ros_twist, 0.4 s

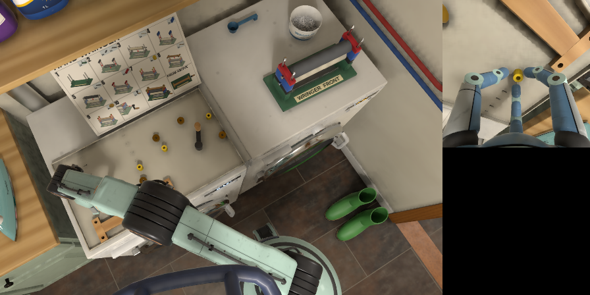R 464 361 36, 0 0 -100, -9 100 0, 31, tips 0 -23 146, 20 12 147, -20 11 146. Base. Camera 126 104 1125, 25 -15 -96, -51 -86 0

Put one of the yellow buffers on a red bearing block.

twist: {linear: {x: -0.001, y: 0.000, z: -0.026}, angular: {x: 0.00, y: 0.01, z: 0.00}}
gripper: {position: 0.031}
thumb: {thumb_x: 0.000, thumb_y: 0.000, thumb_z: 0.000}
index: {index_x: 0.000, index_y: 0.000, index_z: 0.000}
middle: {middle_x: 0.000, middle_y: 0.000, middle_z: 0.000}
cmd_vel: {linear: {x: 0.000, y: 0.000}, angular: {z: 0.000}}
